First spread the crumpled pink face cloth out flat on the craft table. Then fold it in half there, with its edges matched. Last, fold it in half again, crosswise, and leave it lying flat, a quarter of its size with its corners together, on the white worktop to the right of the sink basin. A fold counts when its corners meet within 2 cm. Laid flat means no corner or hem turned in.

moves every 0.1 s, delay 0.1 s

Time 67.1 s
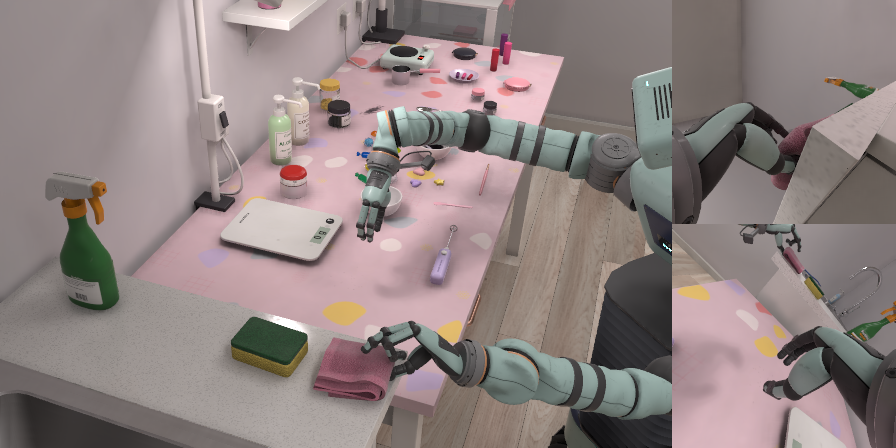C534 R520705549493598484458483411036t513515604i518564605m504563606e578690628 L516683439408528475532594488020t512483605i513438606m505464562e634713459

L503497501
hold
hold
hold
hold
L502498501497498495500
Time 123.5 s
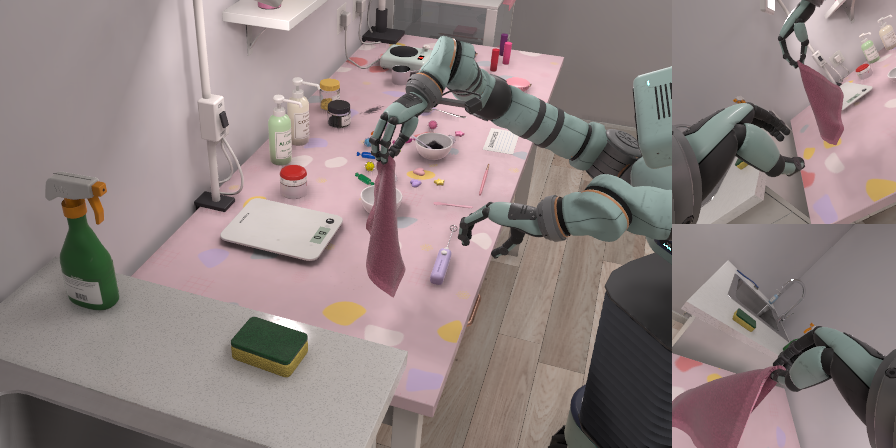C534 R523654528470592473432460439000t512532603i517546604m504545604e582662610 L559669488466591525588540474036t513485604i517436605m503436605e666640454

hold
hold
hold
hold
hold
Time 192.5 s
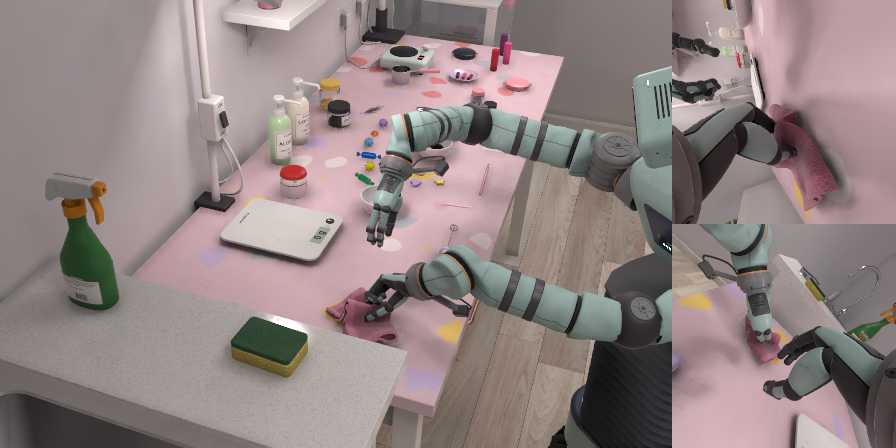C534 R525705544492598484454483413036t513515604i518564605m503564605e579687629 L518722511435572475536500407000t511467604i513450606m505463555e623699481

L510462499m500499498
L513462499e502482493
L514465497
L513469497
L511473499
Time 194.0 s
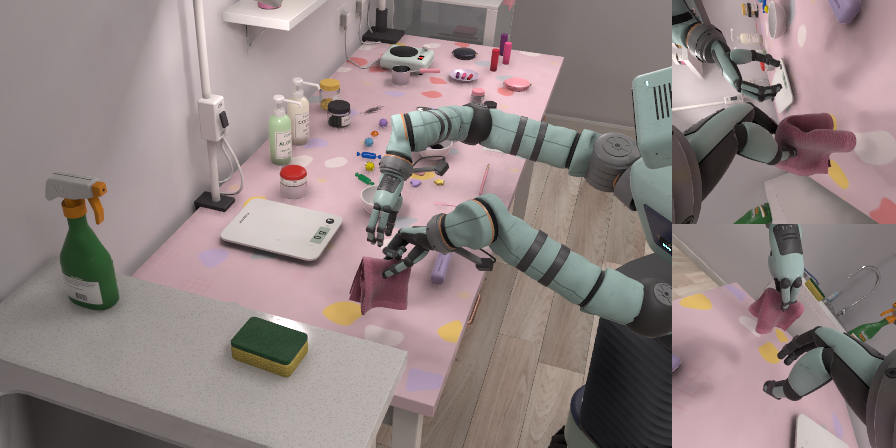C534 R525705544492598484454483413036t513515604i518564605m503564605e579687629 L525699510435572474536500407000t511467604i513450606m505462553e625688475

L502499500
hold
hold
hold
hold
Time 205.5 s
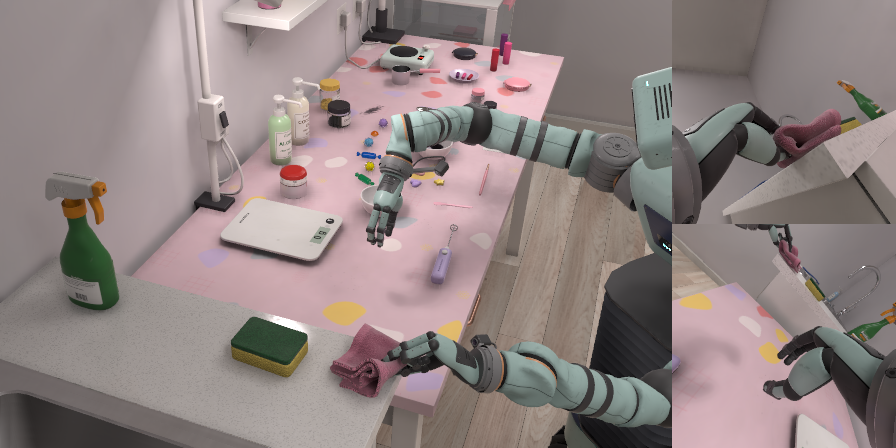C534 R525705544492598484454483413036t513515604i518564605m503564605e579687629 L522686440406534495533592519000t504465603i514451605m505462553e635724462

hold
L499490503494500495500
L497481505488499491500
L497476506486499489500
L496475507485500488500
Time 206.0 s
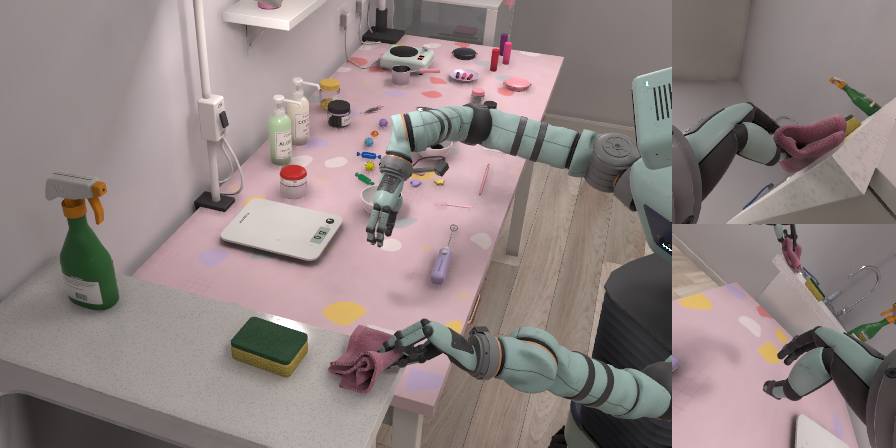C534 R525705544492598484454483413036t513515604i518564605m503564605e579687629 L520682441410542490541591508000t505465603i514451605m505462553e634719461

L496474507485499488500
L495475507486498487500
L495475508487497487500
L496476508488497488500
L497480507490497490500
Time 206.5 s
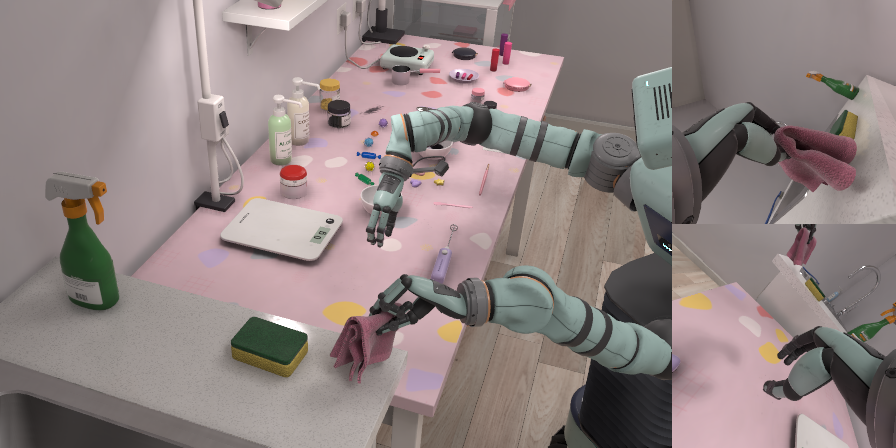C534 R525705544492598484454483413036t513515604i518564605m503564605e579687629 L516668445424559472564576486000t505466603i514452605m505462553e629693465

L499485505493497492500
L501491503496499496500
L503496502499500499500
hold
hold
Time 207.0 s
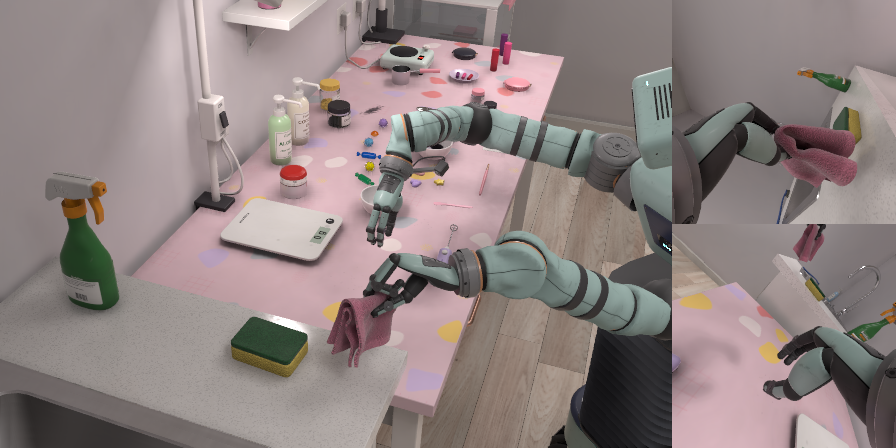C534 R525705544492598484454483413036t513515604i518564605m503564605e579687629 L515665446430562466570569483000t505466603i513452605m505462553e628684469

hold
hold
L505499501
hold
L505499500
hold
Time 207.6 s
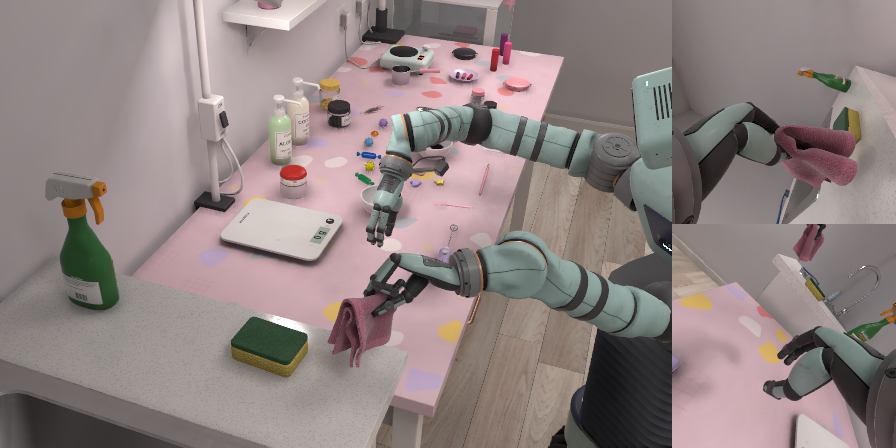C534 R525705544492598484454483413036t513515604i518564605m503564605e579687629 L515665446429562466570570483000t505466603i513452605m505462553e628684468

hold
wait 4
L512498512498501497500
L521497525497502494500
L526496532496502492500e498521502
L529496536495502490500
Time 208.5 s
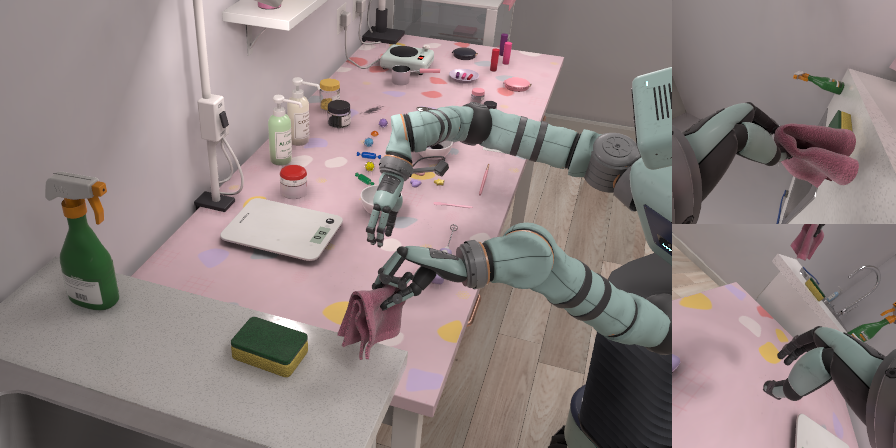C534 R525705544492598484454483413036t513515604i518564605m503564605e579687629 L521664453433565465573565479000t506466603i513452605m505462553e628693467

L529500538495502489500
L527506539494502487500
L525513538493502485500
L524518537492502485500
L523521536492501485500
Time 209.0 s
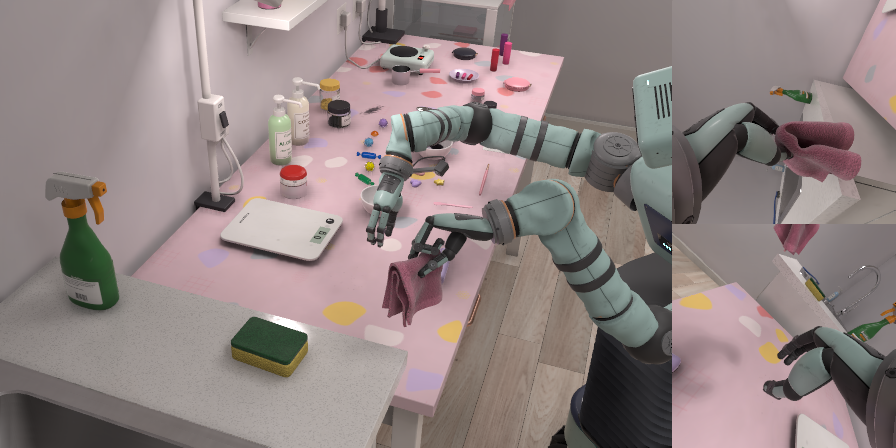C534 R525705544492598484454483413036t513515604i518564605m503564605e579687629 L535669473447574459585543470000t506467604i513452605m505462553e625700473

L522523535492501485500
L519527533493501487500
L515532529494500488500
L512534525495500490500e500518512
L510534522495500492500e502515503
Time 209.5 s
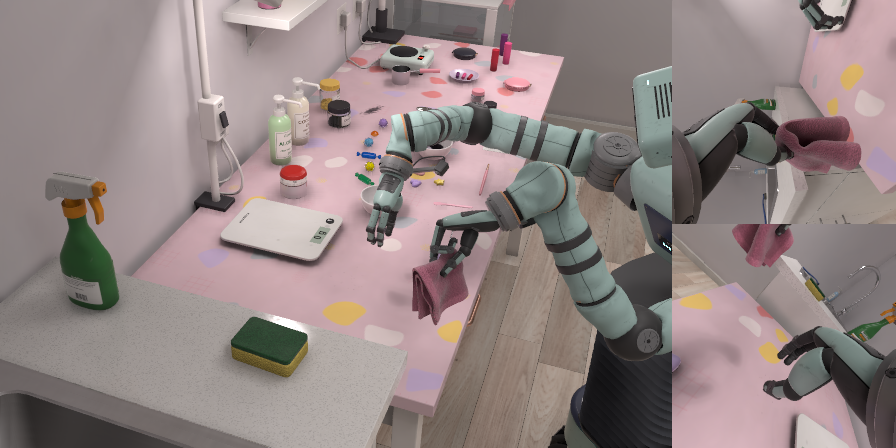C534 R525705544492598484454483413036t513515604i518564605m503564605e579687629 L545685491465579449592518465000t506467604i513452605m505462553e624709482

L509530518496499493500e502511499
L508525515497500493500e502506497
L507520512498500495500e501505499
L506514510499500496500e501506502
L504507506
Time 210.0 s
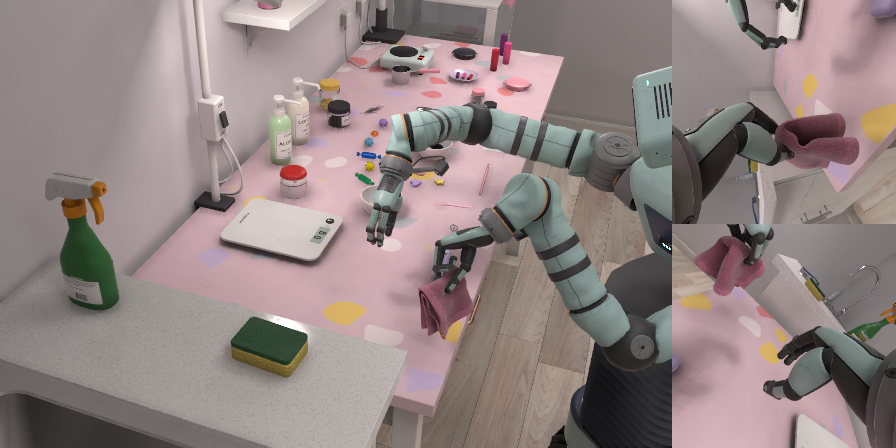C534 R525705544492598484454483413036t513515604i518564605m503564605e579687629 L549699499474578444593506464000t506467604i513452605m505462553e625713482

hold
hold
L502498499
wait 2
L501498499
L500498498
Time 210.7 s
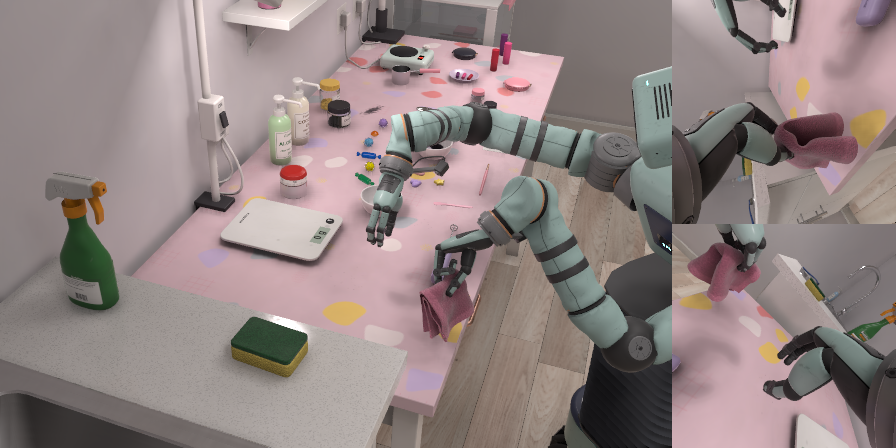C534 R525705544492598484454483413036t513515604i518564605m503564605e579687629 L549702501475579444593504464000t507467604i513452605m505462553e625714483

hold
hold
L508504497500500501500
L514510495500500503500
L515514494501500503500
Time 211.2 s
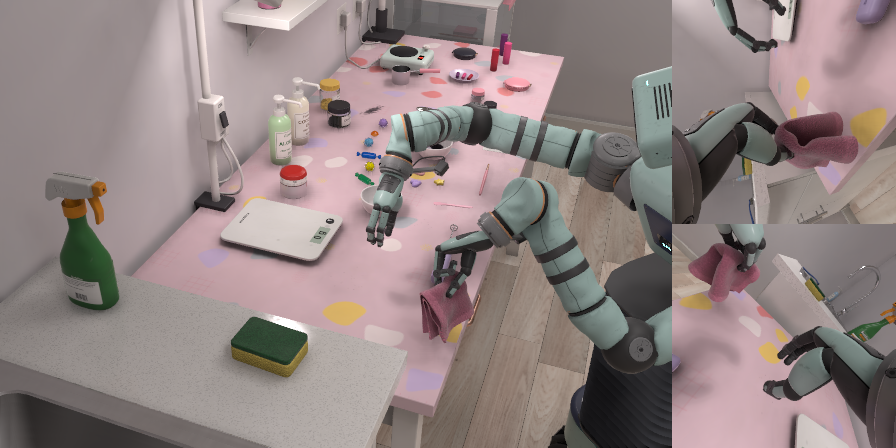C534 R525705544492598484454483413036t513515604i518564605m503564605e579687629 L551704500474578444593505464000t507467604i513452605m505462553e626718481

L514515495501500503500
L513516496500499503500
L512516496499499502500
L511517496498500501500
L511517496
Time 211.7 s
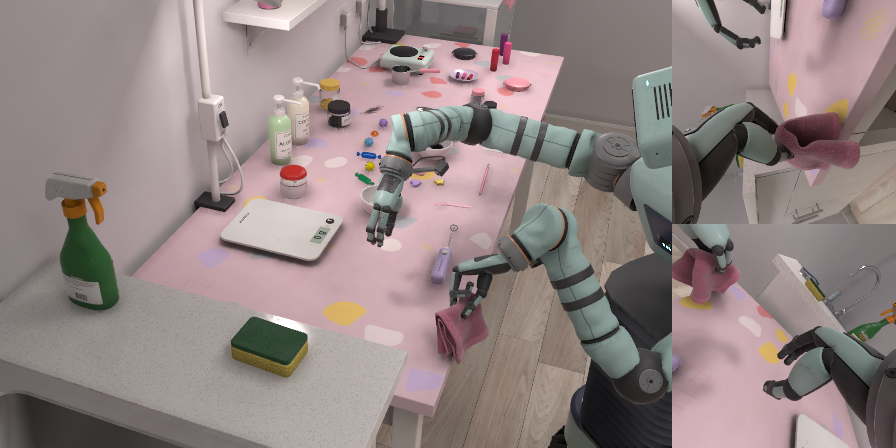C534 R525705544492598484454483413036t513515604i518564605m503564605e579687629 L557712497470577444593510465000t506467604i513452605m505462553e631728477

L508517497497500499500
L502516499495499498500
L494511503496499498500
L486505507497500498500
L483503507497500498500
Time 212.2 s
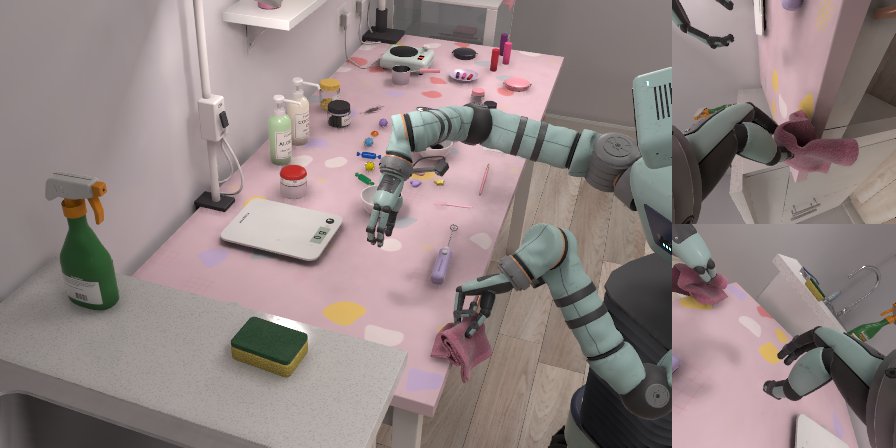C534 R525705544492598484454483413036t513515604i518564605m503564605e579687629 L558722497472574439593506465000t506467604i513452605m505462553e634733475

L482502507498500498500
L482502508499500498500
L482502508499501499500
L485501506498501499500
L489500505
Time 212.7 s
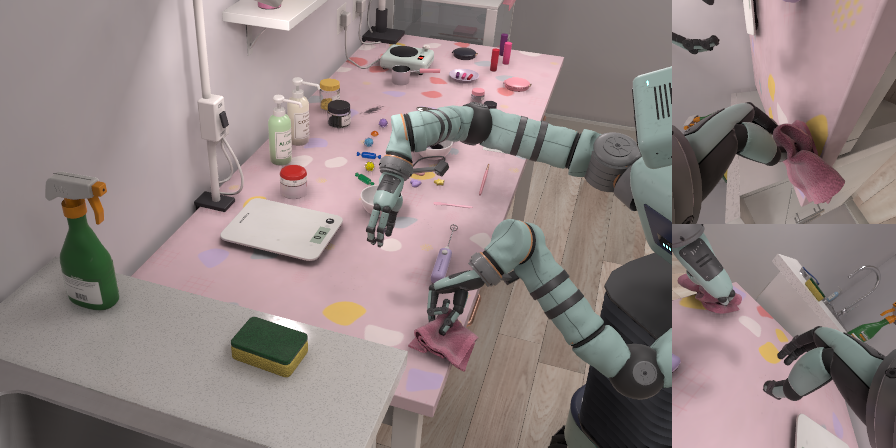C534 R525705544492598484454483413036t513515604i518564605m503564605e579687629 L546724501475572435593501464000t506467604i513452605m505462553e629724481

L494499503
hold
hold
hold
L501500500t509478490i504521490m500501501
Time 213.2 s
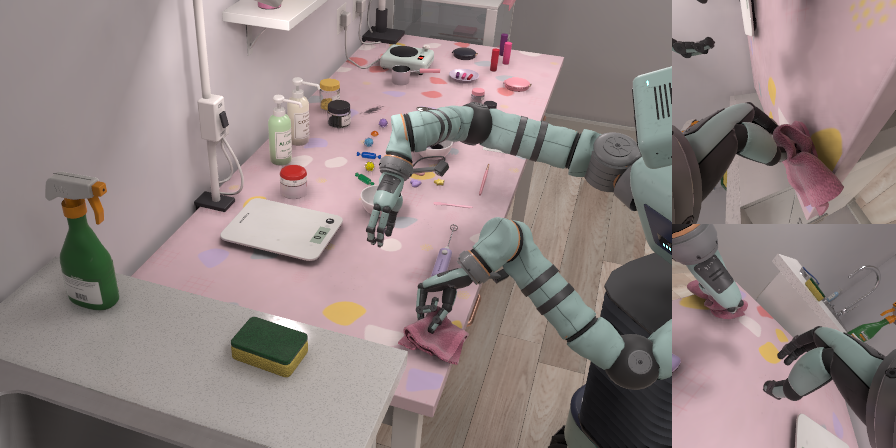C534 R525705544492598484454483413036t513515604i518564605m503564605e579687629 L544724502475572435593500464000t506467604i513452605m505462553e628723482

L500501500t507497498i501504498m500501504
L499501500t506519501i499483501m500501507
L499500500t507526501i499475500m500501507
L500500500t507527500i499473499
L500499500t506522498i500486499m500500503
